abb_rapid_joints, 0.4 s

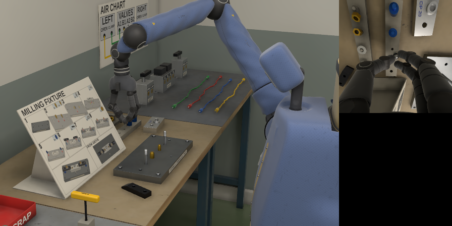R joints 145 24 -127 103 -69 48 -11, 698 -120 75, -5 1 -100, -99 14 5, 0, tips 0 -12 176, 15 14 178, -15 7 176. Torso joints 307. Base. Camera 134 1724 766, 19 -92 -33, -98 -21 2
MoveAbsJ [145.0,23.6,-127.2,103.5,-69.0,48.1,-10.5], vmax, fine, tool0;
g_MoveTo 0.4;
Set_thumb [0.0,-12.2,176.2];
Set_index [15.2,14.2,178.0];
Set_middle [-15.2,7.1,176.4];
Set_torso [306.9];
Set_base [0.0,0.0,0.0];

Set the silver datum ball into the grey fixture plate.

MoveAbsJ [147.0,21.9,-119.5,109.1,-68.1,50.4,0.5], vmax, fine, tool0;
g_MoveTo 0.0;
Set_thumb [0.0,-6.2,173.2];
Set_index [15.2,6.2,175.0];
Set_middle [-15.2,5.1,175.4];
Set_base [-0.1,0.0,0.0];
